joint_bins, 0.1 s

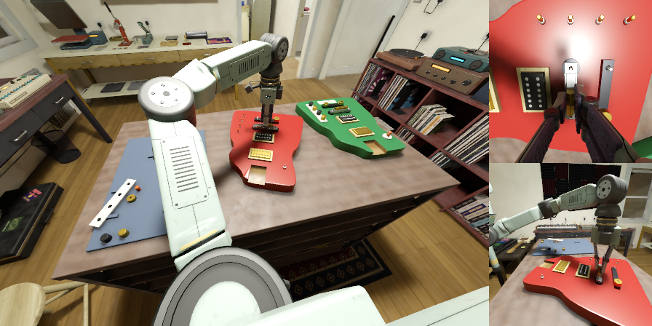R joints -15 112 92 74 67 94 -125, 767 -242 89, 0 -2 -100, 91 -42 0, 11. Torso joints 618. Base. Head -14 48. Camera 232 -19 466, 65 -16 -74, -24 -97 0

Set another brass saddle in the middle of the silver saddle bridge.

128 128 128 129 128 127 128 0 128 128 128 128 128 128
